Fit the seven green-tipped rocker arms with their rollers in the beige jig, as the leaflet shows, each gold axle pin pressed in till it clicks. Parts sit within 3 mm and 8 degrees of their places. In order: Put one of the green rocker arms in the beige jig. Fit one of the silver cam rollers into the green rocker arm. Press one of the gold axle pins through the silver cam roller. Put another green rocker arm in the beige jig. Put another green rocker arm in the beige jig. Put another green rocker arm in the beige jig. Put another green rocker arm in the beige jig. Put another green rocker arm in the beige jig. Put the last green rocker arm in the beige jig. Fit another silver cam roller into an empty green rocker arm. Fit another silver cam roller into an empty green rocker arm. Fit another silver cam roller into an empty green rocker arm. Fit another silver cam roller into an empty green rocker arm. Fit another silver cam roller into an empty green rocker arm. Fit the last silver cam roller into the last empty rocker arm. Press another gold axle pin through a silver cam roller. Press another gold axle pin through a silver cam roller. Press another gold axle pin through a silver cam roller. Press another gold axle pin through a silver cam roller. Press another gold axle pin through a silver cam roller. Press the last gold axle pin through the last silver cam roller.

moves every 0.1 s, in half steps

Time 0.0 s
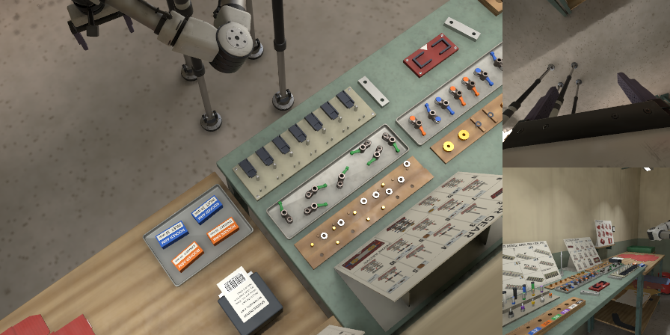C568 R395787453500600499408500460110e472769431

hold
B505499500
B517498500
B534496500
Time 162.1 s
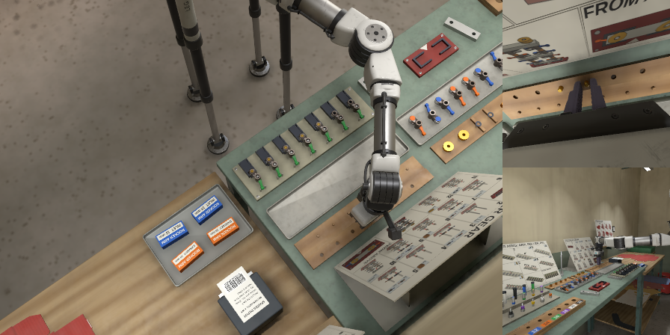C568 R556843351500600500419500441016e555783441

hold
hold
hold
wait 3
R500486500e502484499
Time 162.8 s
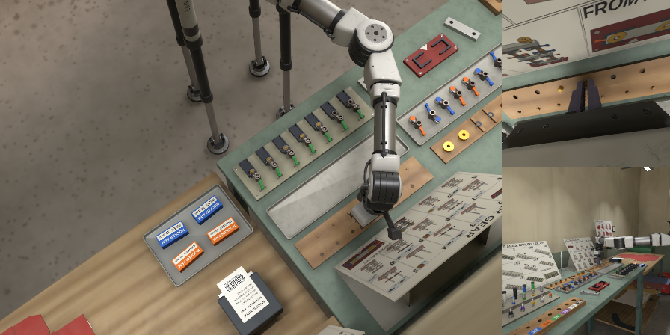C568 R556843351500600500419500441007e555783441

R500470504
R495454526
R488452554
R482464584
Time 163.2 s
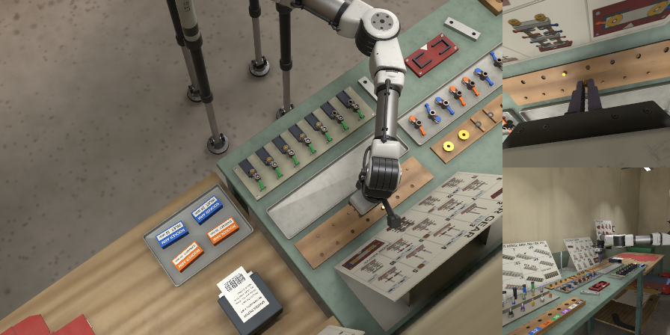C568 R555834358501600500419500441007e559779446

R476482603e548502595
R474498612e545506603
R472500613e537506599
R472502613e530508598
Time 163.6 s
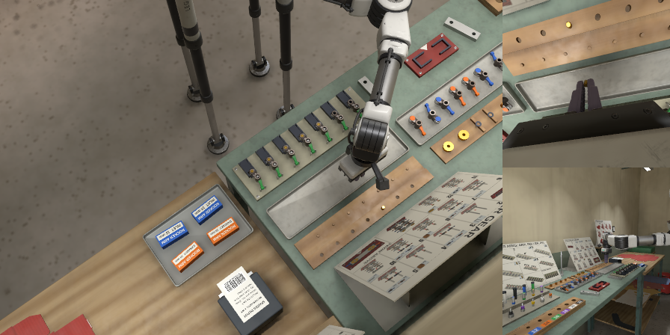C568 R549833380501600499419500441007e568780465

R472500613e524510598
R474500614e518512600
R474500614e513506598
R474502612e508508602
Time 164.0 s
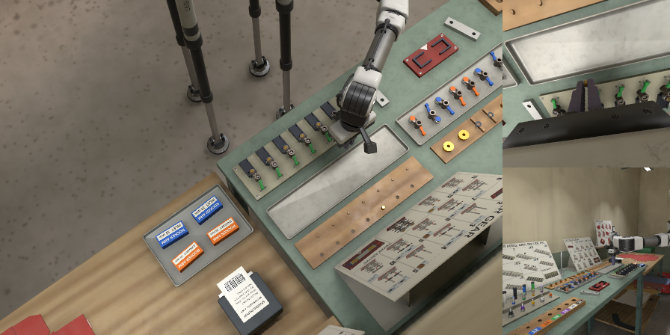C568 R545833399501600499420500441007e572782484

R473502610e502506597
R473502606e496506593
R477504594
R485504568
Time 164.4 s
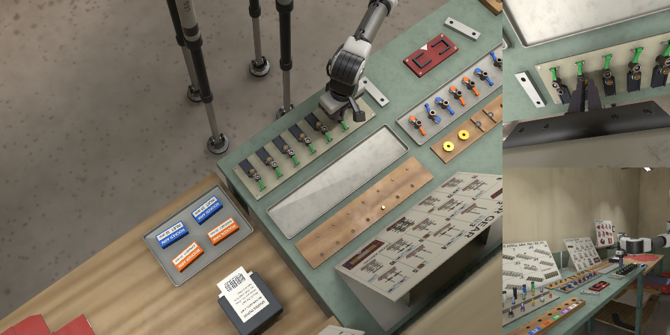C568 R539833422500600500419500441007e572783503

R490510542
R494512519
R498510507
R500506500
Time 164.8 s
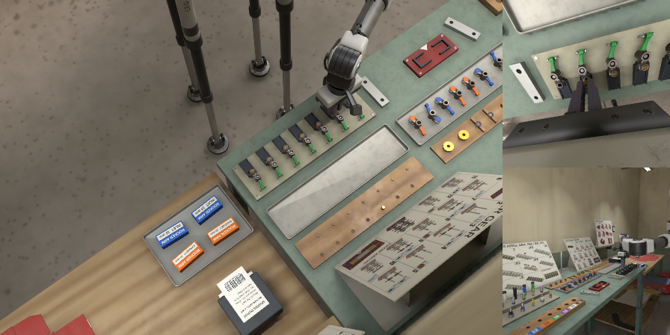C568 R539835425500600500419500441007e571784508

R500504500
hold
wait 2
R500504500
R500506500
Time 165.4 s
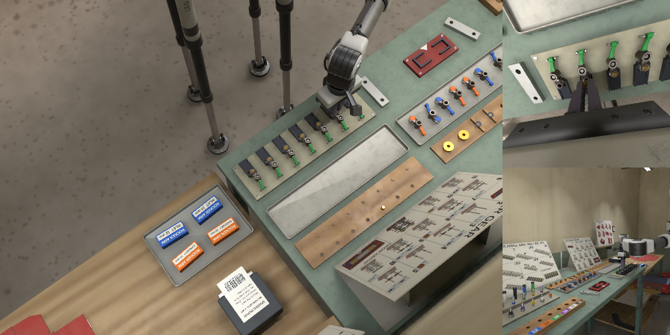C568 R538836425500600500419500441007e571785509

R500512500
R500514500
R500514500
R500510500
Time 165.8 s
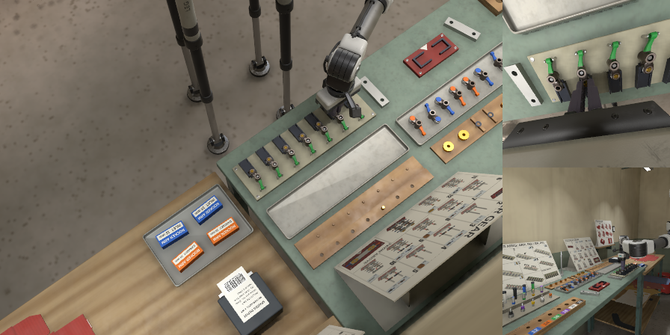C568 R538838425500600500419500441007e570786509

R500506500
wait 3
R500500500500500500514
R500500500500500500507
hold
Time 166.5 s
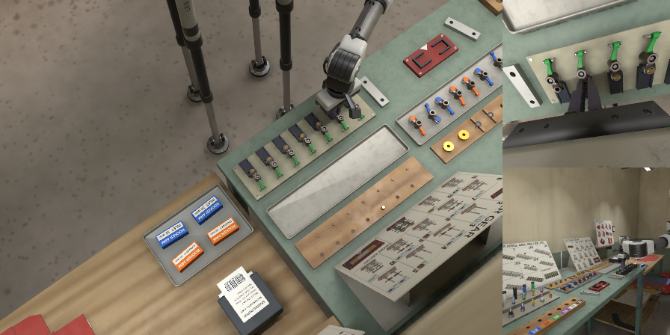C568 R538839425500600500419500441007e570787509

hold
hold
hold
R500496500
R501492502
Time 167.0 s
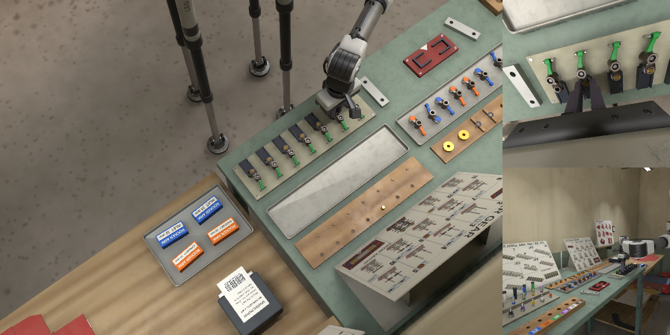C568 R538839425500600500419500441014e570787509

R501490502500500500486
hold
hold
hold
R500502500
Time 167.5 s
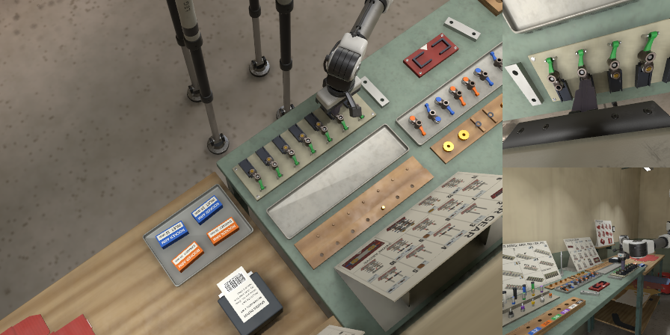C568 R538838426500600500420500441000e570786509

R500508500
R500512500
R500516500
R500512500
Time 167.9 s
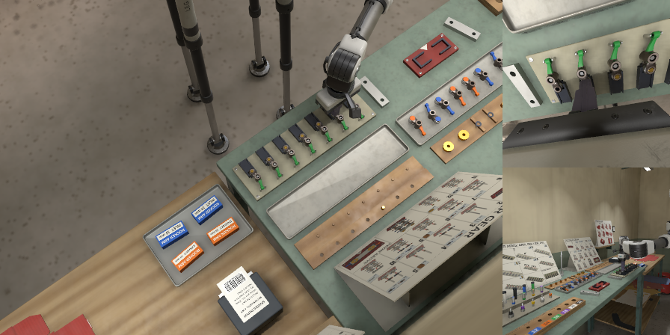C568 R538839426500600500419500441000e570787509

hold
hold
R500496496501500502516
R504482488
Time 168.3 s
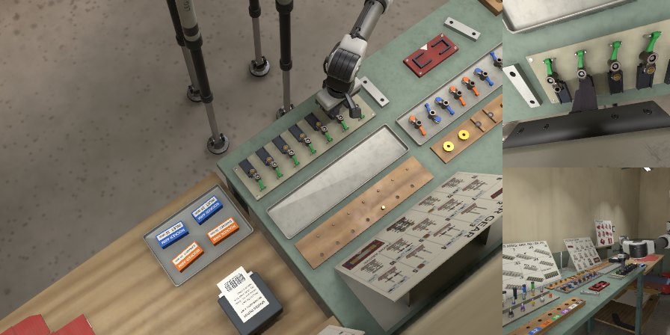C568 R539839425500600500419500441000e570787509

R518474457500500500500e509478460
R530474425e512478434
R541484399e510484413
R543496392e505488404
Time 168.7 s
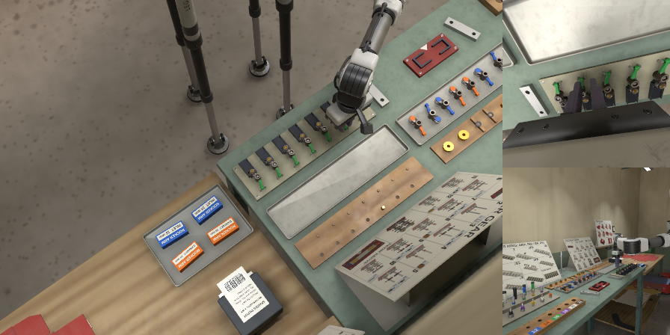C568 R545835410500600500420500441016e572783497

R545500391
R545498391
R547500391
R546500389e484490406
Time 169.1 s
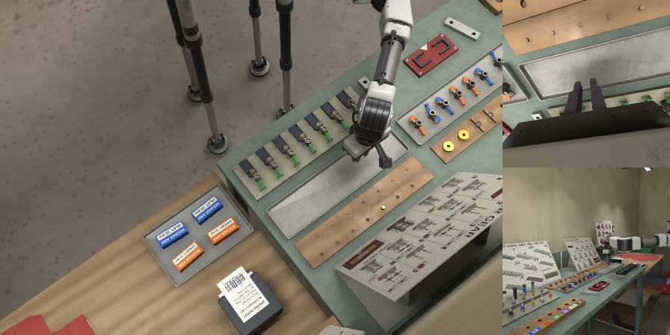C568 R554835388499600501419500441016e571782478

R546500389e478486401
R547500391e472486404
R544504396e467492406
R541506404e463492411
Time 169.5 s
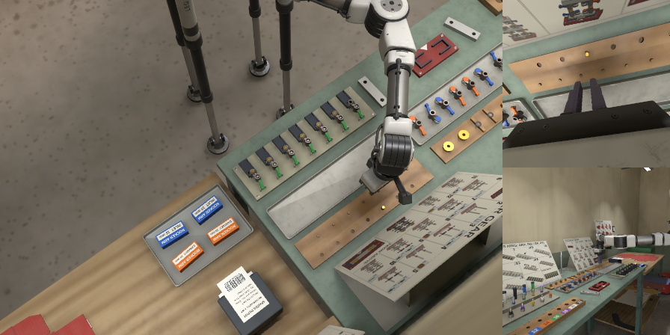C568 R562835370499600501419500441016e565780459

R528510427
R519512454
R509512479
R505510492
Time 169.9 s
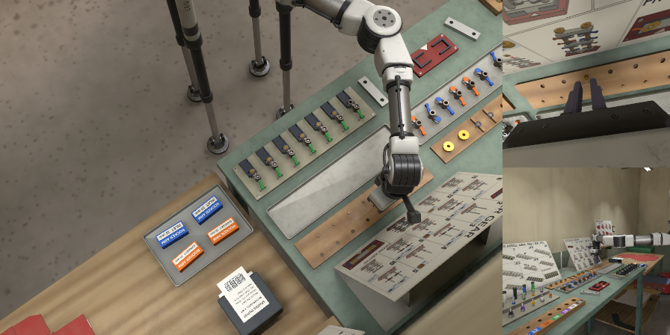C568 R566837359499600501419500441016e560780448

R501508497
R500506500
hold
hold
hold
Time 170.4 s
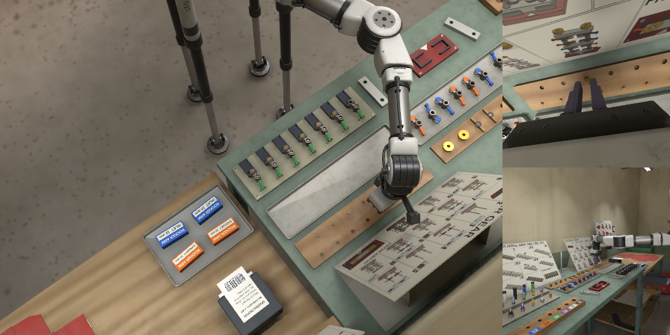C568 R566838359500600500419500441016e560781448

R500508500
R500518500
R500522500
R500520500
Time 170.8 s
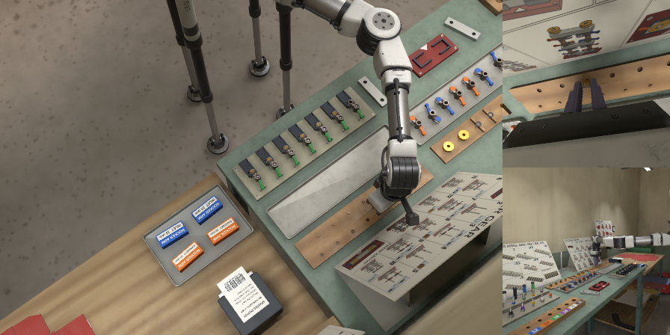C568 R566841359500600500419500441016e560782448

R500512500
R500508500
hold
hold
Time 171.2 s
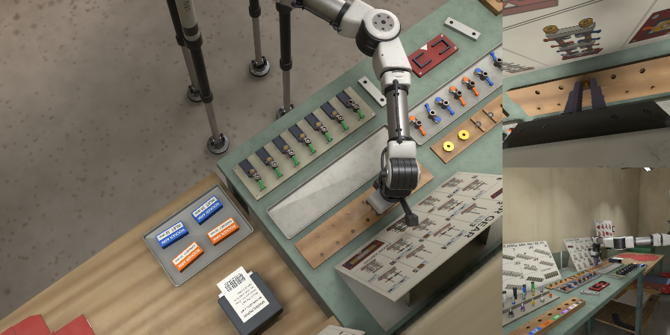C568 R566843359500600500419500441016e560783448

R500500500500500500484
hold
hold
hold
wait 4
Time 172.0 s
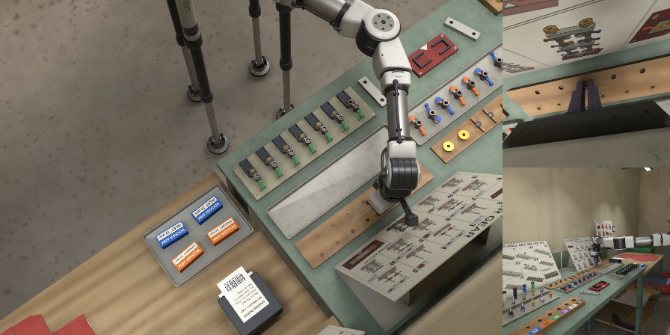C568 R566843359500600500419500441007e560783448

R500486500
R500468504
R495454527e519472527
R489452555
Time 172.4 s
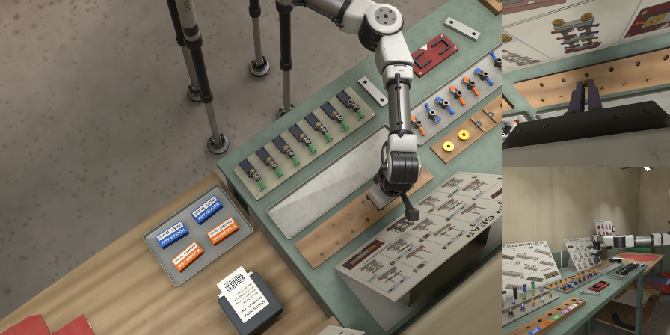C568 R565836362500600500419500441008e561781450

R483466585
R476484603
R474498612e534506603
R474500614
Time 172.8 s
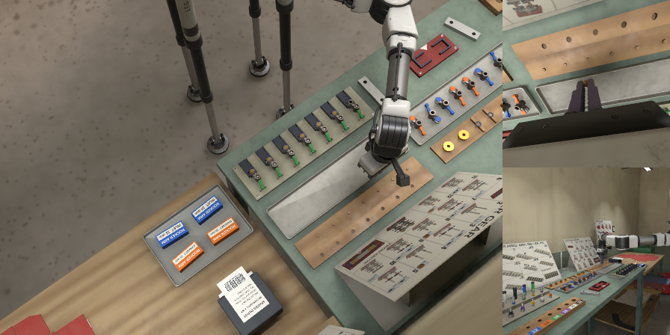C568 R562833379501600500419500441007e569780468

R476500614
R474502614
R474500614e508504608
R474500614
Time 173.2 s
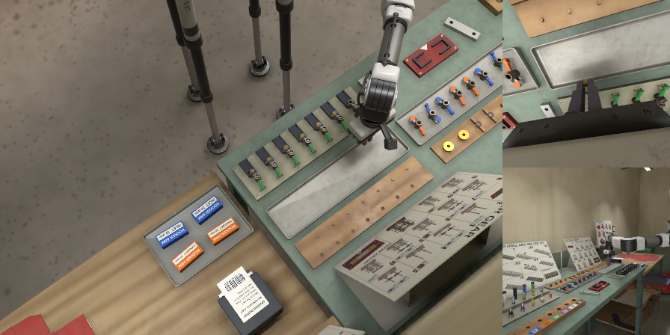C568 R557833401500600499419500441007e572782490

R474500614
R474502612
R476502607e484504604
R480502595
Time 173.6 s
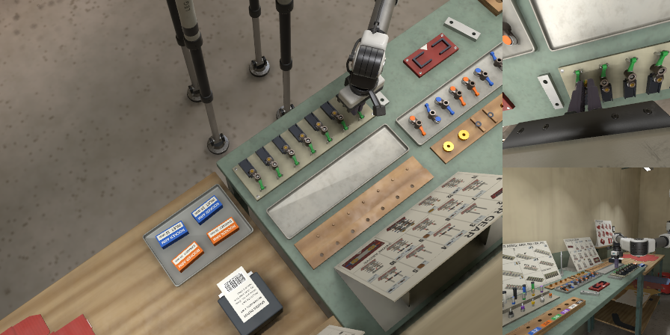C568 R551833426500600500419500441007e570783511

R485506570
R490510542
R494512519
R498510507
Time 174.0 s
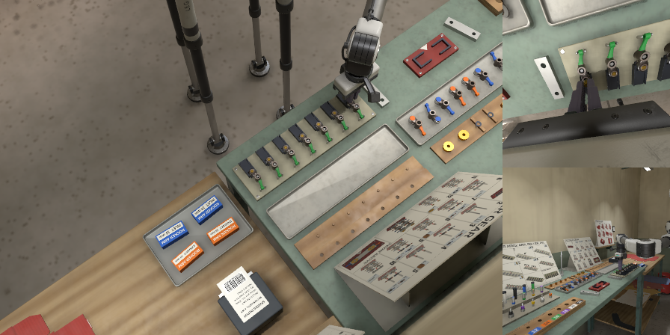C568 R550835434500600500419500441007e568784521

R501508502
hold
R500502500
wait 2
R500502500
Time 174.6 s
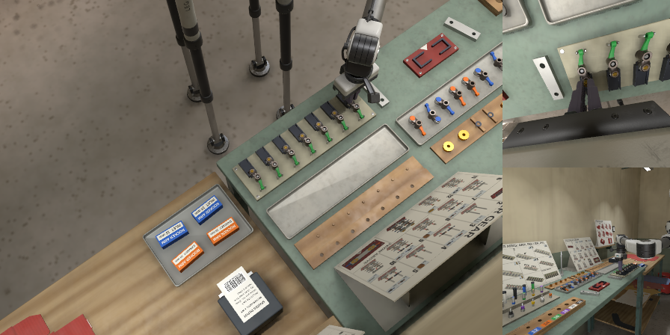C568 R550836434500600500419500441007e567785521

R500506500
R500512500
R500514500
R500514500
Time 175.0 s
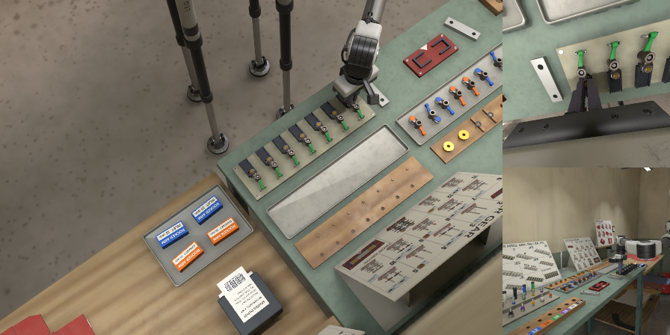C568 R550838434500600500419500441007e567786521

R500510500
R500506500
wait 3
R500500500500500500515
R500500500500500500507
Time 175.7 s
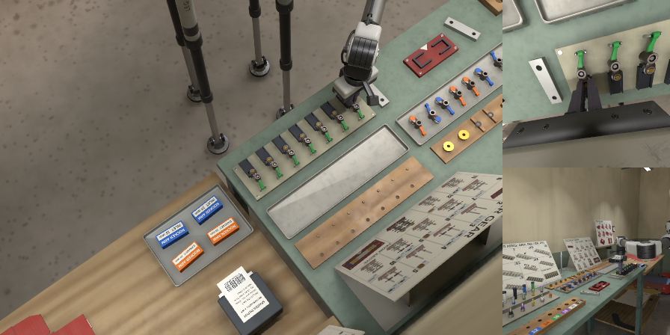C568 R550839434500600500419500441007e567787521

hold
hold
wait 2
R500496500
R501492502
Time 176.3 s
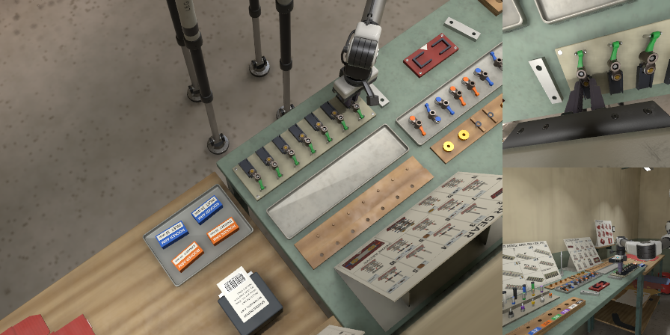C568 R550839434500600500419500441014e567787521

R499490503500500500486
hold
hold
hold
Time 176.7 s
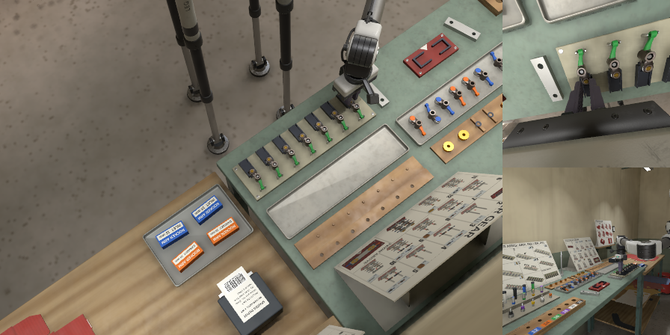C568 R549838434500600500420500441007e567786522

hold
hold
R500502500
R500506500
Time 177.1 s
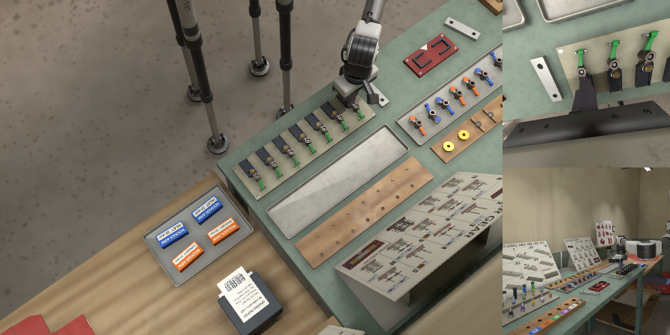C568 R549838434500600500419500441000e567786522

R500512500
R500516500
R500514500
hold
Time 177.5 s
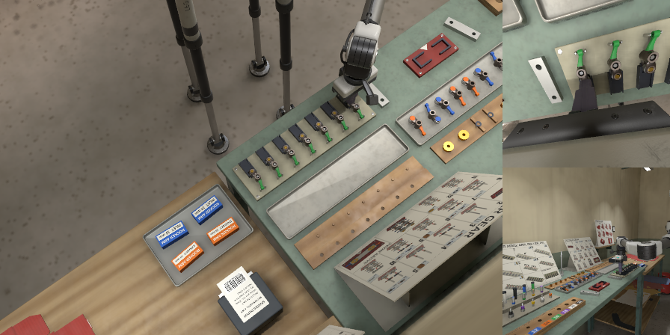C568 R549839434500600500419500441000e567787522

hold
R502498499
R499482498500500500540
R489452493500500500540e508472486
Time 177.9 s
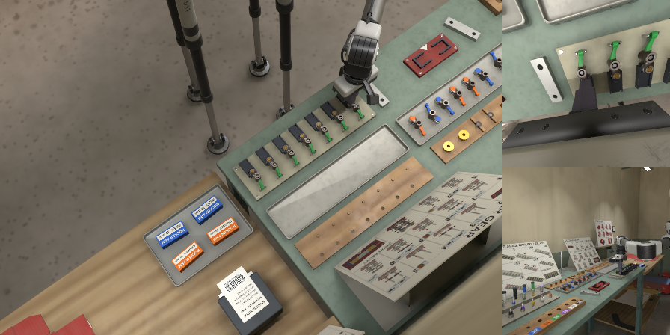C568 R549837434500600500420500441000e567787522

R474430486500500500540e514458474
R452426475500500500540
R436438466500500500540
R434454465501500502540
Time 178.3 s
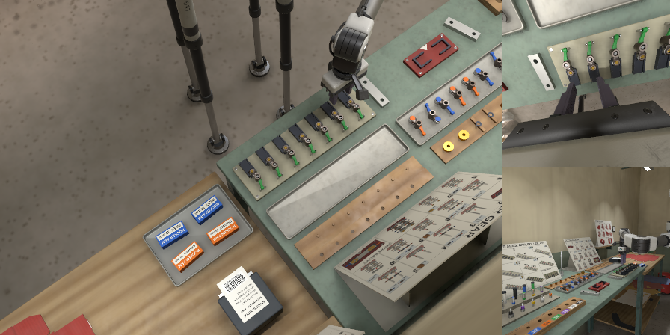C568 R539824429500600500419500441046e570779514

R442466470501500502540
R458478479500500500540e508468459
R474486486500500500540e505462474
R486492492500500500528e501466487
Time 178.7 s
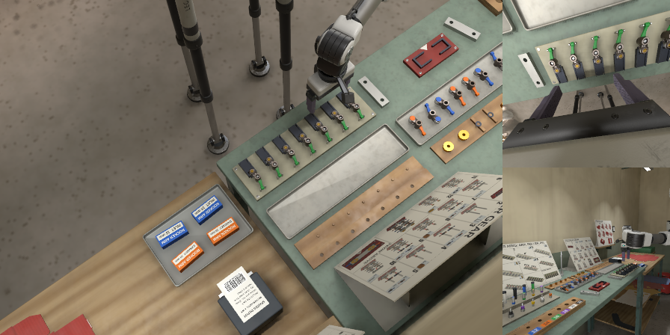C568 R532819425500600500420500441104e572773504

R492496496e499474496
R495496498e500478500
Re499492498
hold
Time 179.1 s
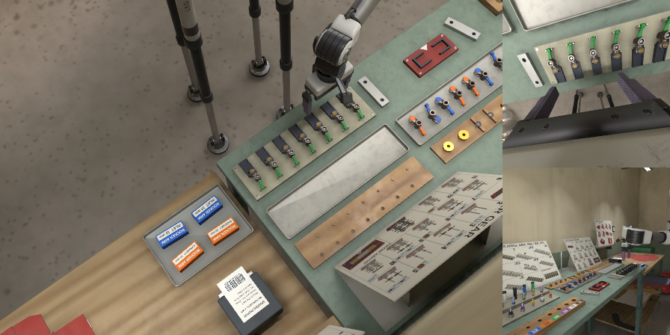C568 R531819424500600500419500441110e572769503

hold
hold
hold
hold
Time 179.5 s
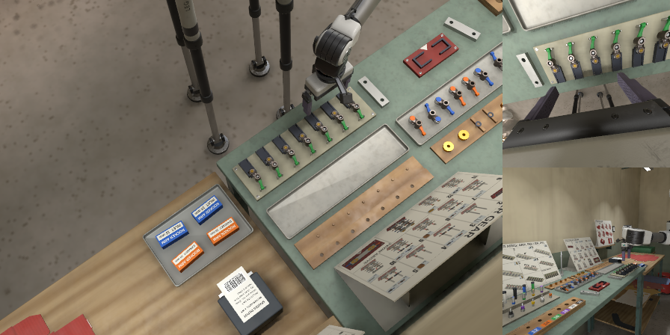C568 R531819424500600500419500441110e572769503

hold
hold
hold
hold
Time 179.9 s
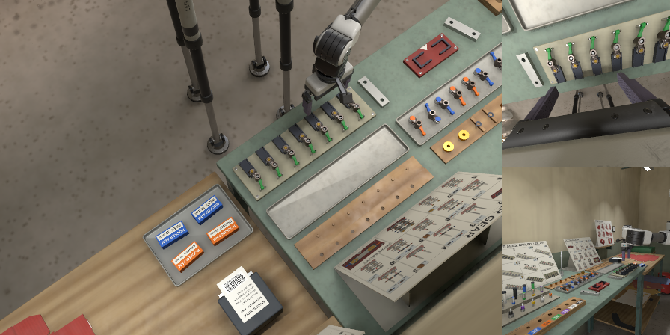C568 R531819424500600500419500441110e572769503

done
